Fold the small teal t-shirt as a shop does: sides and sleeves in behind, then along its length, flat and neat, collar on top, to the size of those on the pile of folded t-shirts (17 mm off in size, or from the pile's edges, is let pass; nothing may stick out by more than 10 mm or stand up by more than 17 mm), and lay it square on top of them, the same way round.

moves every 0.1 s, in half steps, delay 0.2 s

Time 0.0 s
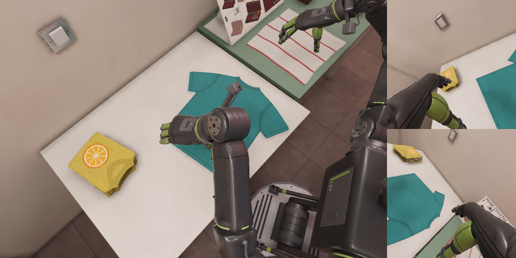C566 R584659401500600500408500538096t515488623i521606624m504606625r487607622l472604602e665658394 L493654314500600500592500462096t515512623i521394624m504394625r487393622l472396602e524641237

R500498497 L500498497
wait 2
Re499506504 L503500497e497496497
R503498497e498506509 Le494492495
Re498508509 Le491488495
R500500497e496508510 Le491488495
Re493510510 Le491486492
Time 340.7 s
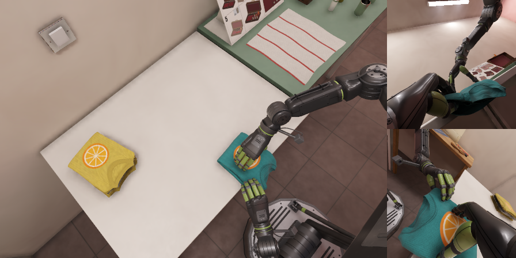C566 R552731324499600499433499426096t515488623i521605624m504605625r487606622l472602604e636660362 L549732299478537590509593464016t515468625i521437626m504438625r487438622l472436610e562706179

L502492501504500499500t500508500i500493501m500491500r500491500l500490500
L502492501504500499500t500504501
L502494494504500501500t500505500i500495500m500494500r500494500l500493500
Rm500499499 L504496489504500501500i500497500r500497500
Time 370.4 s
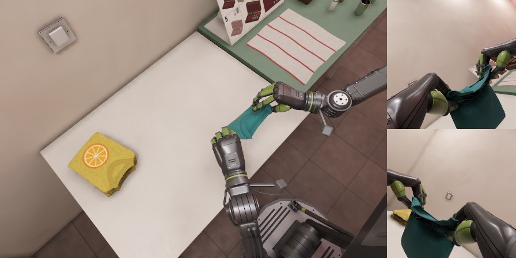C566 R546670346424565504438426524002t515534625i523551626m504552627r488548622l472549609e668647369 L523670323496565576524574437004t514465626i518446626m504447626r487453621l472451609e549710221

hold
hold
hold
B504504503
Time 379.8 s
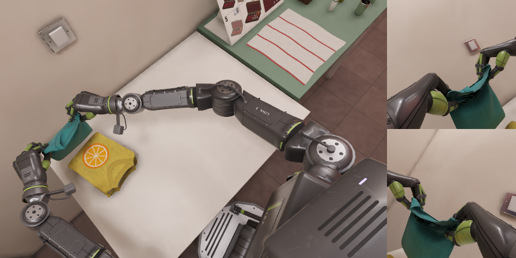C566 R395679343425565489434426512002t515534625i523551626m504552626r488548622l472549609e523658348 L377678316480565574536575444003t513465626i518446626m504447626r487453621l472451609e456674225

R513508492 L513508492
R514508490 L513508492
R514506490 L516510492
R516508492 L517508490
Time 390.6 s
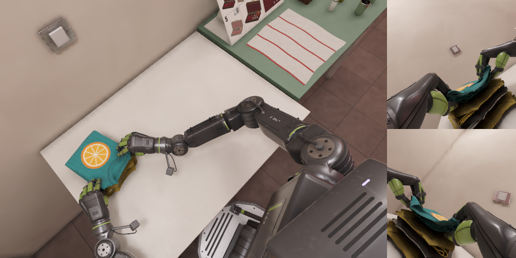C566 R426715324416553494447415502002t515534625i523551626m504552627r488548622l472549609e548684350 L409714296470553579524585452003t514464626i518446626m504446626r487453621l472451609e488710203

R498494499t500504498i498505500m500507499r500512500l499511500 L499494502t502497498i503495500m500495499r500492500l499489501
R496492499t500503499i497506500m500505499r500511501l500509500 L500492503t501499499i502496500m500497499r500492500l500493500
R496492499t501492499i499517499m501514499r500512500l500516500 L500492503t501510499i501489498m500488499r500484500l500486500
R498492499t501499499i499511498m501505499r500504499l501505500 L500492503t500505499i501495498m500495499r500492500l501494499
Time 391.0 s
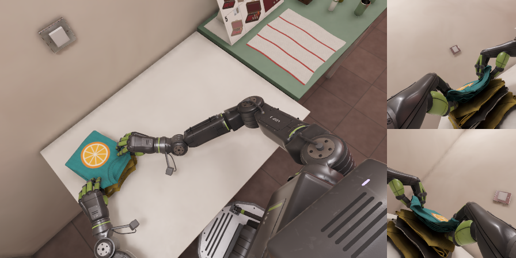C566 R426715324416553494446416502006t514534625i521553626m504557626r487556622l472557609e547684350 L409714297470553579524584452007t515464625i521442627m504442626r487447621l472443610e488710203

R498490499t501489499i499519497m500511500r500508499l501511500 L500490503t501514499i500488498m500489500r501491500l500489500
R498490499t500497500i500505499m500502500r500505500l501503500 L502490501t500505500i500495500m500496500r500495500l501494500
R498490499t500491500i500507500m500508500r500511500l500509500 L499490502t500508500i500492500m500492500r500490500l500489500
R500492497i500502501l500507500 Lt500506501i500496501
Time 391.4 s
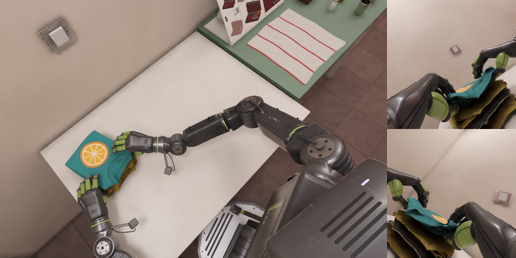C566 R425714324416553494446416502027t515526624i520570625m504567625r487565622l473568610e547684350 L409712298470553579524585452028t515474624i521431625m504432625r488435621l472432609e487709203

R503494500m500505500 L501494496l500495500
R508496503 L501496491t500504500r500498500l500498500
R514498505r500501500 L502498487
R515498503t500499500i500501500m500501500r500501500 L502500484t499503500m500499500r500499500
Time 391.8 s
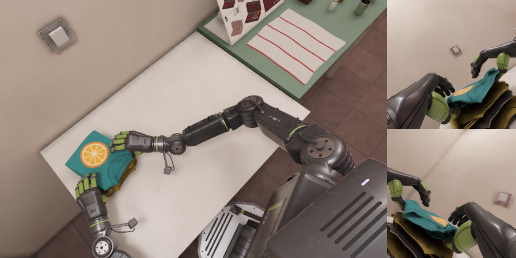C566 R425713324416553494446416502036t515521624i521572626m504572625r487573621l472575610e547684351 L408712297470553579524584452036t515478624i521427626m504428625r487427621l472425609e487709202

R517498504 L503498482t499503500
R517498507m500501500r500501500l500501500 L504498481t499504500i500499499l500499500
R518498505 L504498481
R521496505t500499500m500501500 L505500479t500504501i500499500r500499500
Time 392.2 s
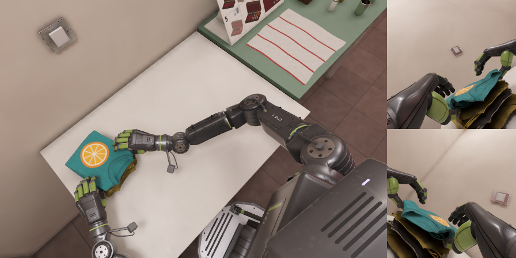C566 R428713326416553494446416502037t515521624i521573626m504573625r487573621l472575610e549684352 L408712294470553579524584452037t515479624i521427626m504427625r487427621l472425609e487709200

R523496506 L505498476
R523498506t500499500i500501500r500501500l500501500 L505498476m500499500l500499500
R524498505 L505500476t499504500
R524498505t500499500m500501500 L506498475t500501500i500499500m500499500r500499500
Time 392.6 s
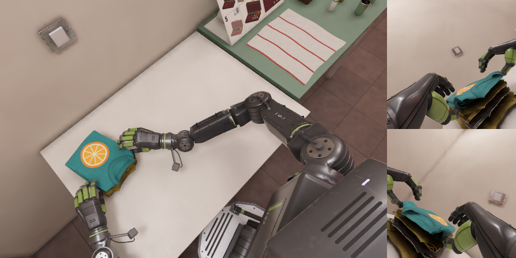C566 R433713327416553494446416502038t515520624i521574626m504574625r487574622l472576610e554683354 L409712289470553579524584452041t515482625i521426625m504427625r487426621l472424609e489710196

R525498506 L507496473t500499500
R527494504t500498500i500501500m500501500r500501500l500501500 L508494474m500499500l500499500
R527492504 L508492474i500499500
R527488504m500501500r500501500l500502500 L508490474m500499500r500499500l500499500
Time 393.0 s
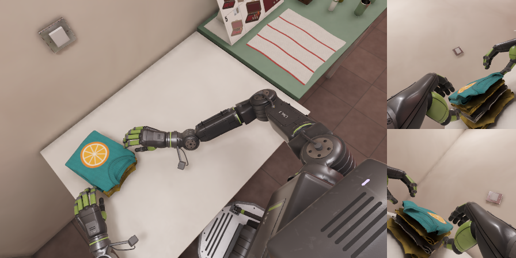C566 R438713329416553494446416502040t515519624i521574626m504575625r487575622l472577610e559682356 L410711284470553579524584452042t515482625i521425625m504426625r487425621l472423609e491711192

R527486504 L508488474m500499500
R523484499t500499500i500501500m500501500r500501500e518486513 L508486471t500501500i500499500m500499500r500499500l500499500
R522482496 L506484470
R521480495m500501500r500501500 L505484472m500499500r500499500
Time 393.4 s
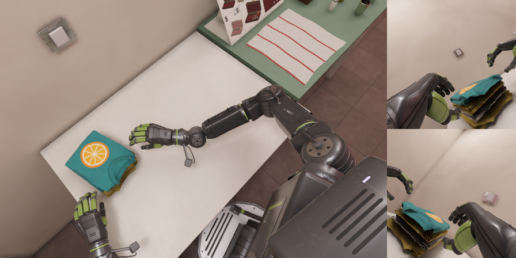C566 R444710331416553494446416503042t515518624i521575626m504576625r487576622l472578610e564680359 L413709279470553579524585452043t515482625i521425626m504424625r487424621l472422609e492711187

R520482497 L506486475e500496473
R518482498t500499500i500501500r500501500l500501500 L506486477i500499500l501499500
R517484497 L507484483
R516488502 L508484489
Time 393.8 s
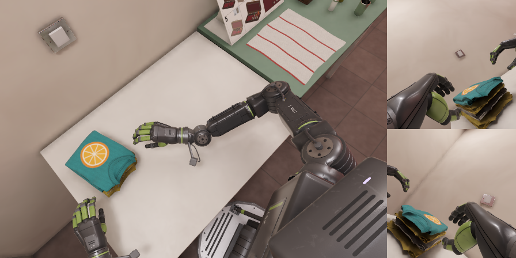C566 R448707330416553494446416502044t515518624i521576626m504577625r487577621l472579610e568678361 L414706274470554579524584452044t515483625i521424626m504423625r487423621l472421609e493710181

R510492503 L506490495
hold
L501498498
hold
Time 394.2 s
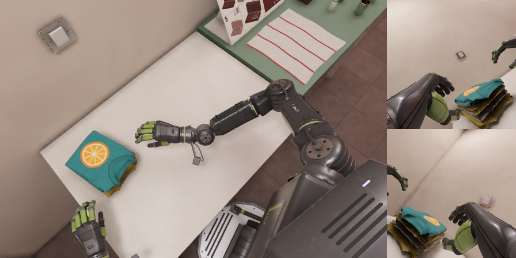C566 R450705330416553494446416502045t515517624i521577626m504577625r487577621l472579610e570677362 L415704272470553579524584452045t515483625i521423626m504423625r487423621l473421609e493710179

hold
hold
L500500500
hold
hold
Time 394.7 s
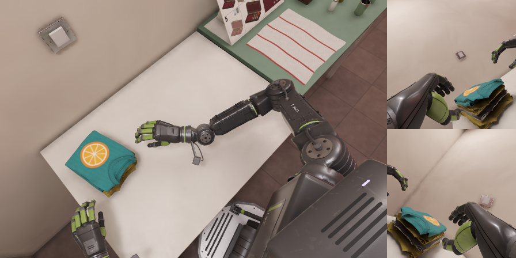C566 R450705330416553494446416502045t515517624i521577626m504577625r487577621l472579610e571677362 L415704272470553579524584452045t515483625i521423626m504423625r487423621l473421609e493710179

hold
R507494497t500498500i500502500m500502500r500502500l500502500 L505494496t500502500i500499500m500498500r500498500l500498500
R512490494t500496500i500504500m500504500r500504500l500504500 L509490491t500504500i500496500m500496500r500496500l500496500
R515488493 L513488489
R516486492t500495500i500504500m500504500r500504500l500504499 L514486488t500505500i500495500m500496500r500495500l500496500
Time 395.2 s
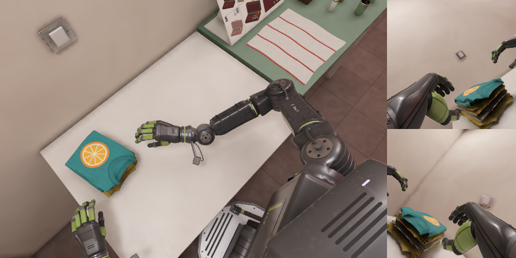C566 R451705330416553494446416502045t515517624i521577626m504577625r487578621l472580610e571676362 L415704272470553579524585452045t515483625i521423626m504423625r487423621l473420609e493710179

R517484493i500503500m500503500r500503500 L514484488m500497500
R519484494t500495500i500505500m500505500r500505500l500505500 L515484486t500505500i500495500m500495500r500495500l500496500
R522482493l501502501 L516484484t500504500l500498500
R523482492t500495500i500505500m500505500r500505500l500504500 L517482483t500505500i500495500m500495500r500495500l500496500
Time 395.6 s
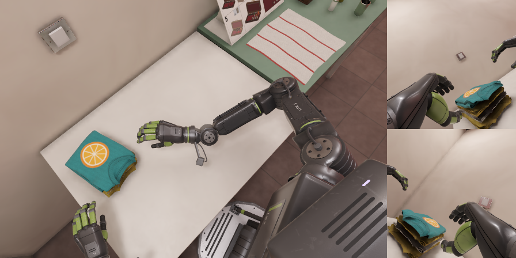C566 R454702329416553494446416502056t515511624i521582626m504582625r487583621l472585609e574675363 L418701270470553579524584452056t515489625i521417626m504418625r487417621l473415609e494709174

R521480491t501496500i500504500m500504500r500504500l500503499 L517480483t500505500i500496500m500496500r500496500l500498500
R500498497t501495500i500505500m500505500r500505500l500505498 L501498498t500506500i500494500m500494500r500494500l500497499
Rt500495500i500505500m500505500r500505500l500504498 Lt500505500l500495498
Rt500496500
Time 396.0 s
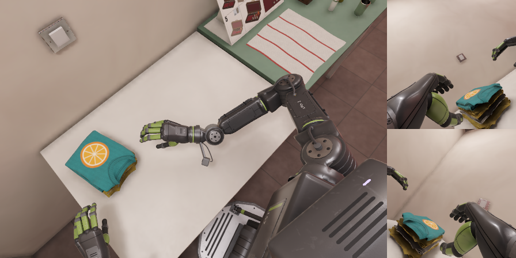C566 R458699328416553494446416503066t515507624i521587626m504587625r487588622l472590609e577673364 L420699268470553579524584452066t515493625i521412626m504413625r487412621l472411609e495708171

hold
hold
hold
E508501
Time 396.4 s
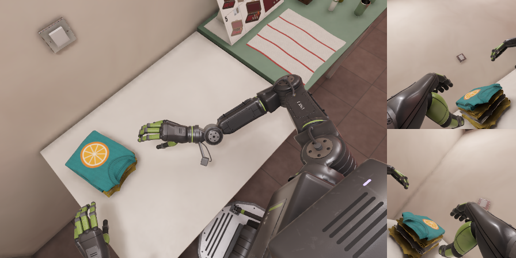C566 R457700328416553494446416502075t515502624i521592626m504592625r487593622l473590609e576674364 L420699268470553579524584452075t515498625i521408626m504408625r487408621l473408608e495708171

R501498498 E527502
E555504
E585507
E613509
E635511
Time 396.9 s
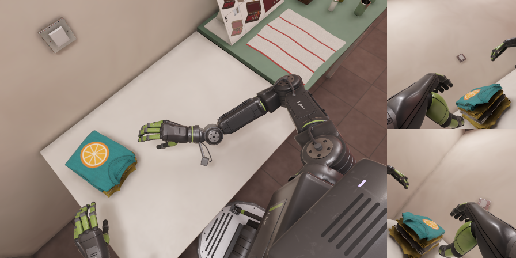C566 R457700328416553494446416502075t515502624i521592626m504592625r487593622l473590609e576674364 L420699268470553579524584452075t515498625i521408626m504408625r487408621l473408608e495708171

E652513
E662514
E665514
E660513
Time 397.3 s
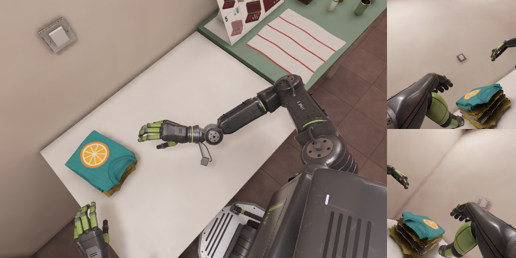C566 R457700328416553494446416502075t515502624i521592626m504592625r487593622l473590609e576674364 L420699268470553579524584452075t515498625i521408626m504408625r487408621l473408608e495708171

E647512
E628510
E602508
E573506
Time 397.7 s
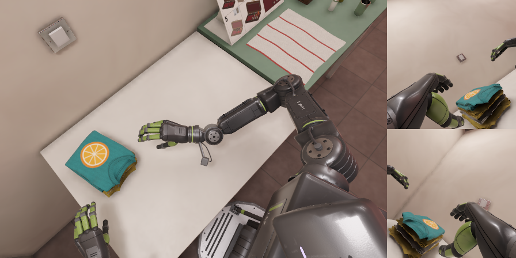C566 R457700328416553494446416502075t515502624i521592626m504592625r487593622l473590609e576674364 L420699268470553579524584452075t515498625i521408626m504408625r487408621l473408608e495708171

hold
hold
hold
hold
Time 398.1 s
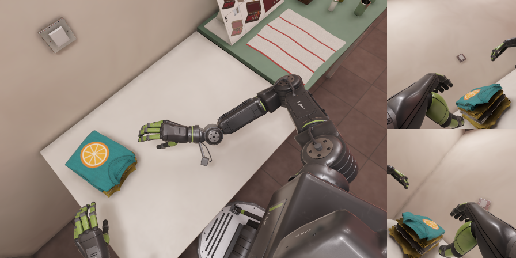C566 R457700328416553494446416502075t515502624i521592626m504592625r487593622l473590609e576674364 L420699268470553579524584452075t515498625i521408626m504408625r487408621l473408608e495708171

hold
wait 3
Le483484475
Le469468455
Le465462453
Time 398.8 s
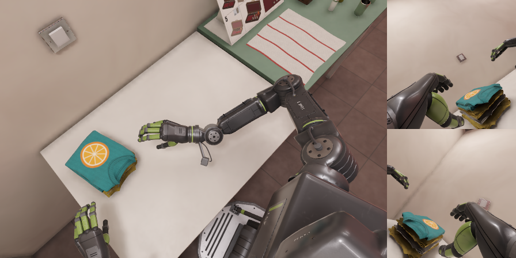C566 R457700328416553494446416502075t515502624i521592626m504592625r487593622l473590609e576674364 L420699268470553579524585452075t515498625i521408626m504408625r487408621l473408608e494707169

L497500492
hold
hold
L501500499
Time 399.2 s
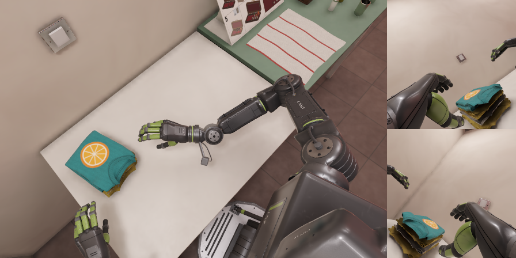C566 R457700329416553494446416503075t515502624i521592626m504592625r487593622l473590609e576674364 L420699268470553579524584452075t515498625i521408626m504408625r487408621l473408608e492705167

hold
L500498497
Le493494493
Le489488486
Le487486484
L501498499
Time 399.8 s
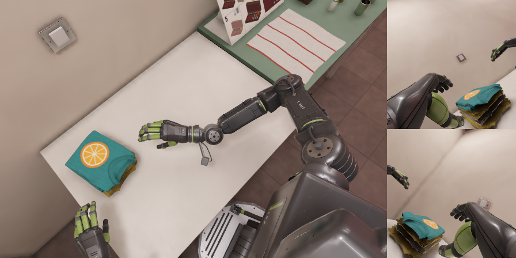C566 R457700328416553494446416502075t515502624i521592626m504592625r487593622l473590609e576674364 L420699268470553579524584452075t515498625i521408626m504408625r487408621l473408608e491704165

hold
hold
hold
hold
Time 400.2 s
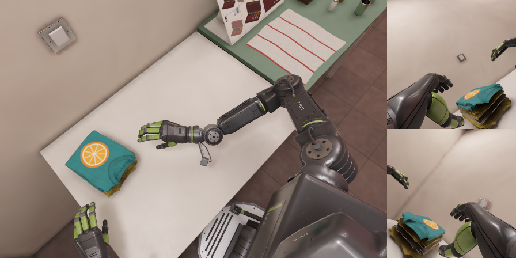C566 R457700328416553494446416502075t515502624i521592626m504592625r487593622l473590609e576674364 L420699268470553579524584452075t515498625i521408626m504408625r487408621l473408608e490703164

R501492499 L501492499
R501478499e500482500 L501478499e499480499
R503462500e500464500 L501462499e500464500
R501456501e500456500 L501454499e501458501
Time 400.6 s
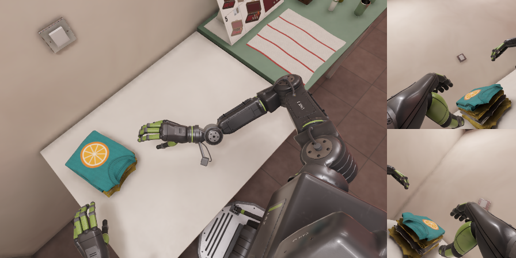C566 R457698328416553494446416502075t515502624i521592626m504592625r487593622l473590609e576672364 L420697268470553579524584452075t515498625i521408626m504408625r487408621l473408608e489701164

R501464499e499462499 L503462500e503462503
R501474499e499474499 L503474500e504474504
hold
hold
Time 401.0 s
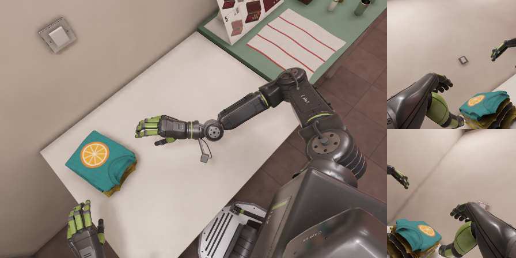C566 R457690328416553494446416502075t515502624i521592626m504592625r487593622l473590609e576664364 L420689268470553579524584452075t515498625i521408626m504408625r487408621l473408608e490693164

hold
hold
hold
hold
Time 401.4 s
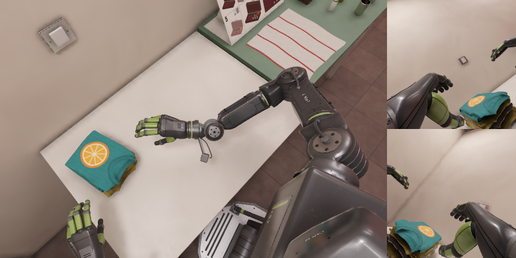C566 R457690328416553494446416502075t515502624i521592626m504592625r487593622l473590609e576664364 L420689268470553579524584452075t515498625i521408626m504408625r487408621l473408608e490693164

hold
hold
hold
hold
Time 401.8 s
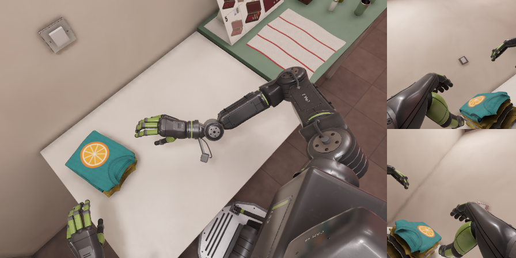C566 R457690328416553494446416502075t515502624i521592626m504592625r487593622l473590609e576664364 L420689268470553579524584452075t515498625i521408626m504408625r487408621l473408608e490693164

hold
hold
hold
hold
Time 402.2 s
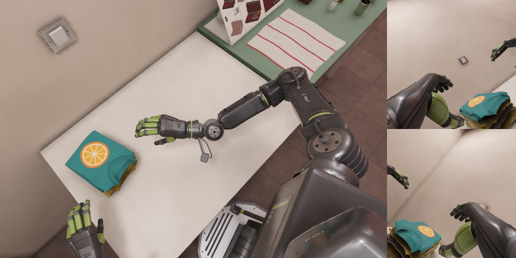C566 R457690328416553494446416502075t515502624i521592626m504592625r487593622l473590609e576664364 L420689268470553579524584452075t515498625i521408626m504408625r487408621l473408608e490693164

done
